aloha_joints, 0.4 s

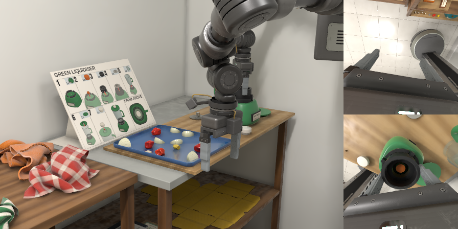R joints 92 53 -120 113 -63 -9 118, 433 -368 151, 0 0 -100, 51 -86 0, 91. L joints 88 66 -122 130 -63 -22 126, 321 401 134, 1 1 -100, -38 -93 -1, 110. Torso joints 923. Camera 76 1417 534, 33 -90 -26, -94 -35 1
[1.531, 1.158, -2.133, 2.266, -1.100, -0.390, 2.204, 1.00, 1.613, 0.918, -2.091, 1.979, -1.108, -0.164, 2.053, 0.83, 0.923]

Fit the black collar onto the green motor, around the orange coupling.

[1.528, 1.156, -2.133, 2.262, -1.096, -0.391, 2.202, 1.00, 1.597, 0.905, -2.120, 1.956, -1.068, -0.176, 2.038, 0.70, 0.924]
